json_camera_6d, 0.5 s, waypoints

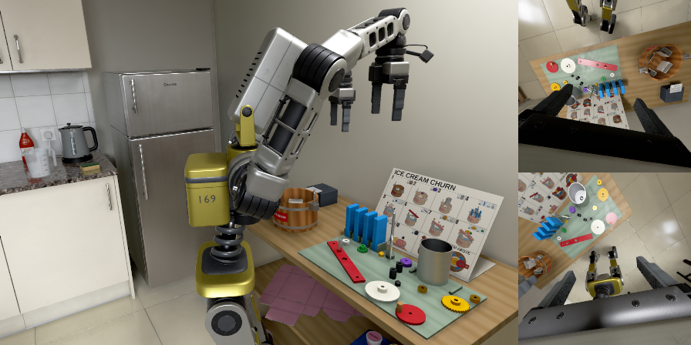R 318 -152 909, 2 95 30, 10 30 -95, 110. L 264 -157 1193, 2 95 30, -11 -30 95, 110. Base. Camera 712, -2 -95 -30
{"right": {"position": [0.318, -0.152, 0.909], "rotation": [0.994, -0.054, 0.092, 0.104, 0.299, -0.949], "gripper": 0.110}, "left": {"position": [0.264, -0.157, 1.193], "rotation": [-0.994, 0.054, -0.095, -0.107, -0.297, 0.949], "gripper": 0.110}, "base": [0.000, 0.000, 0.000]}

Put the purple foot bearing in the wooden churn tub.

{"right": {"position": [0.318, -0.152, 0.910], "rotation": [0.994, -0.054, 0.092, 0.104, 0.297, -0.949], "gripper": 0.110}, "left": {"position": [0.264, -0.158, 1.194], "rotation": [-0.994, 0.056, -0.094, -0.106, -0.296, 0.949], "gripper": 0.110}, "base": [0.000, 0.000, -0.176]}
